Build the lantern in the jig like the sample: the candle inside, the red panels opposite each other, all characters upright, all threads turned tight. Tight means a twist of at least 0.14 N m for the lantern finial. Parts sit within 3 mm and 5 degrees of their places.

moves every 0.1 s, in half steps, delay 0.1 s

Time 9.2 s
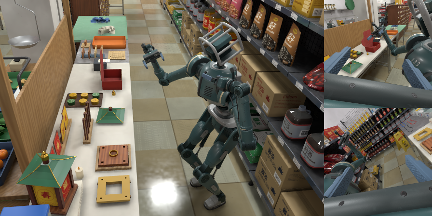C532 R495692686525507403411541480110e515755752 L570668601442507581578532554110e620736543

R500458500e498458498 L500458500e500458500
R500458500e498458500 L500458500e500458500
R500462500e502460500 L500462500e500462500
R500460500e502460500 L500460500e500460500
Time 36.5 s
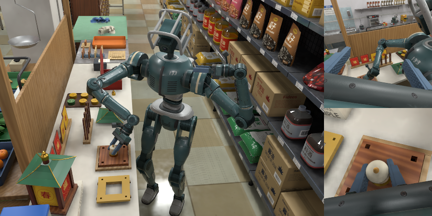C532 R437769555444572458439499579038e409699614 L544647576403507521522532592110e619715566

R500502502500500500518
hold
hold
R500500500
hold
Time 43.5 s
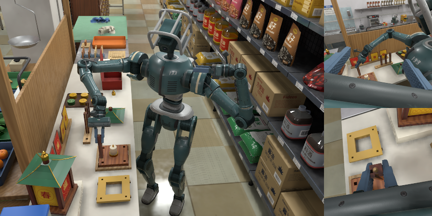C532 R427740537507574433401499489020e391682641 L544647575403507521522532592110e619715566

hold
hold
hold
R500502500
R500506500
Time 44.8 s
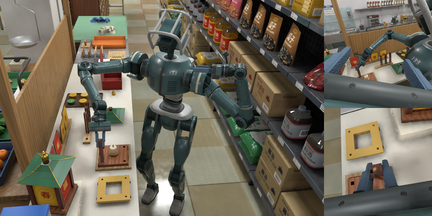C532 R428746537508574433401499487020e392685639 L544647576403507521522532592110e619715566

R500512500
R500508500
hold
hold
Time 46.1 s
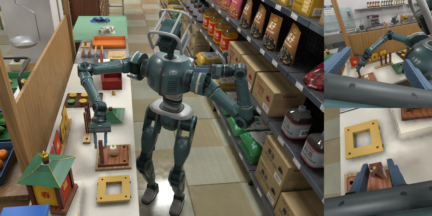C532 R428747538508574433401499487039e392686640 L544647575403507521522532592110e619715566

R491454545
R484454564e482474570
R474464581
R468474592
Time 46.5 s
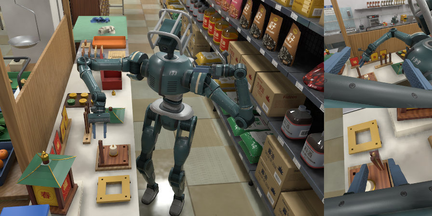C532 R425738549508573433401499487043e389681650 L544647576403507521522532592110e619715566

R465480595502500498500
R465484595
R463486595502498500500
R463490595
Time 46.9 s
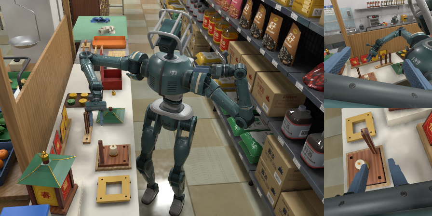C532 R417733570508574433401499487043e387682674 L544647576403507521522532592110e619715566

R465494595502500500500
R465496597
R463498597
R463500597
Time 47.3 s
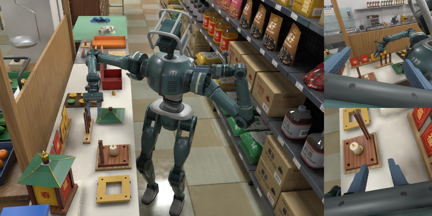C532 R409732591508575434401499487043e393688699 L544647576403507521522532592110e619715566

R463502597e568540591
R463502595502500500500e572544581
R463502595
R461502594
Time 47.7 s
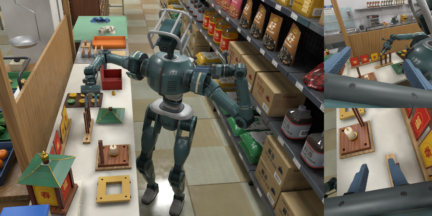C532 R401732612508575434401499487043e408697720 L544647576403507521522532592110e618715566

R461502596504500501500
R461502596e567524542
R463502595e563524533
R468510583e552516524
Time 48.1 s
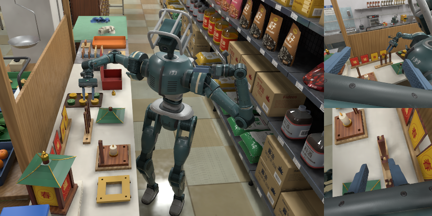C532 R393732634508576435401499486043e424703733 L544647576403507521522532592110e618715566

R474528562e536510515
R484536531e517508505
R494534501
R498522487502500500500
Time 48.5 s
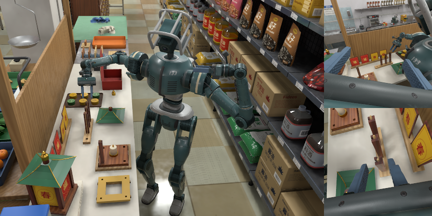C532 R388738645509576436401499486043e433706736 L544647576403507521522532592110e619715566

R500510490
hold
hold
hold
R502514492
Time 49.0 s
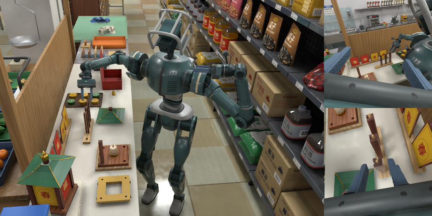C532 R388740643509577436401499486043e431706736 L544647576403507521522532592110e619715566

R503528482
R502536478500502500500
R502536478e491508494
R501534482
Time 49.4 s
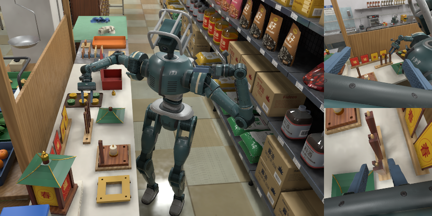C532 R389745640508577436401500487043e430705735 L544647576403507521522532592110e619715566

R501526486
R502514492
R500504498
hold
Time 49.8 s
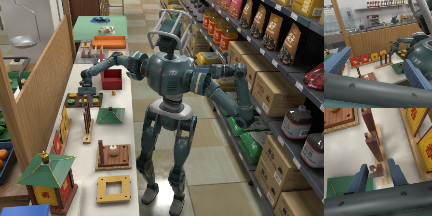C532 R389751637508577436401499487043e428706734 L544647576403507521522532592110e619715566

R500500500500500502467
hold
R500500500500500500500
hold
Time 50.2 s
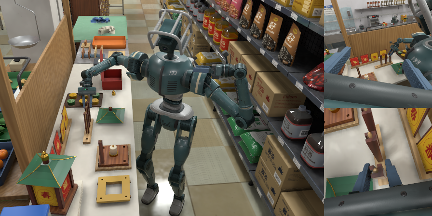C532 R389751637507576436401499487026e428706734 L544647576403507521522532592110e619715566

hold
hold
R500498500
R500484500
R498468498
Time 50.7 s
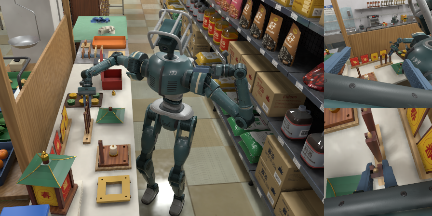C532 R389750637508576436401499487020e428706734 L544647576403507521522532592110e619715566

R489458482
R477454463e456492475
R466450445e436486461
R460446433e428480451
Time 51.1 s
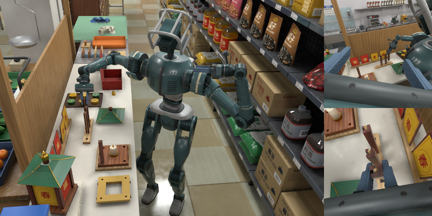C532 R386741631508577436401499487020e423704731 L544647576403507521522532592110e619715566

R461444425e425472443
R469446419e430466440
R485458411e435462435
R500466406e443464434
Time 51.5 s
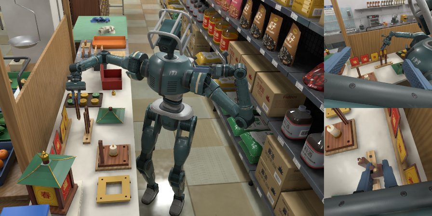C532 R378729614508577436401499487020e407698719 L544647576403507521522532592110e619715566

R516480405
R530488406
R540496408
R546498409
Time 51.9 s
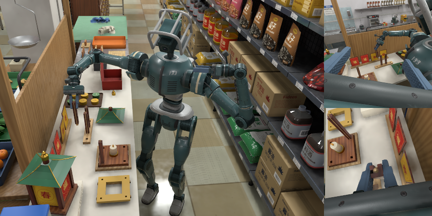C532 R383725593507576436401499487020e395690704 L544647576403507521522532592110e619715566

R553504415
R560510422498498500500
R570518434
R579526448e489480439
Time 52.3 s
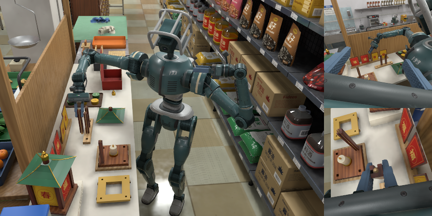C532 R395727574508576436401499486020e389684687 L544647576403507521522532592110e619715566

R588534466500500500500
R591538481
R587542490
R576538494
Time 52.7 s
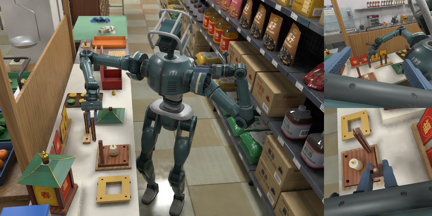C532 R414735568507576435401498486020e387681675 L544647576403507521522532592110e619715566

R550534495
R523530498
R508518500
hold
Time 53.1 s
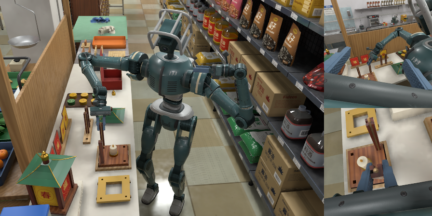C532 R424742567508576435401498486020e387682668 L544647576403507521522532592110e619715566

hold
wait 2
R498500502
hold
R498500500
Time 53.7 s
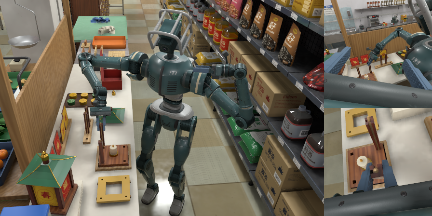C532 R424742567508576435401498486020e387682668 L544647576403507521522532592110e619715566

hold
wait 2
R502502500
R502506500
R502510500
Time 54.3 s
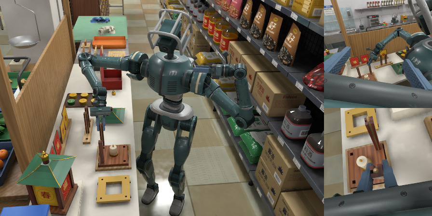C532 R424742567508576435401498486020e387682668 L544647576403507521522532592110e619715566

R502512502
R502512502
R500510500
R500510500e502494492
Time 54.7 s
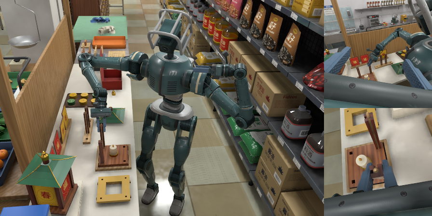C532 R424744567508576435401498486020e387683668 L544647576403507521522532592110e619715566

R500512500e502498492
R500512500
R500512500
R500508500
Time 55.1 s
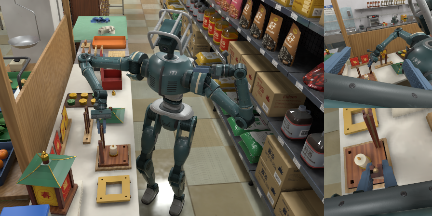C532 R424747567508576435401498486020e387684667 L544647576403507521522532592110e619715566

R500504500
hold
hold
R500500500
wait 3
R500500500500500500518
hold
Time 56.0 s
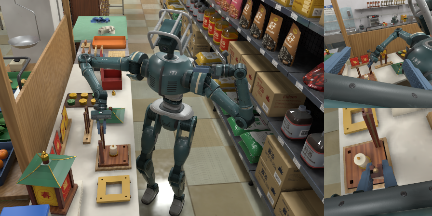C532 R424748567508576435401498486020e387684667 L544647576403507521522532592110e619715566

hold
hold
R500498502
R498488508
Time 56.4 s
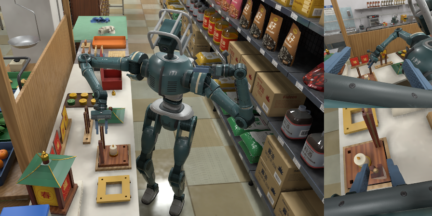C532 R424748567508576435401498486038e387684667 L544647576403507521522532592110e619715566

R497474518500500500505
R493460535
R484454550
R471462566
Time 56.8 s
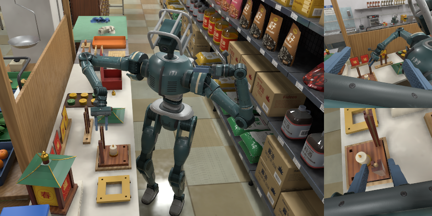C532 R423742571508576435401498486043e387683673 L544647575403507521522532592110e619715566

R458474580
R451482586
R451484584
R451484584
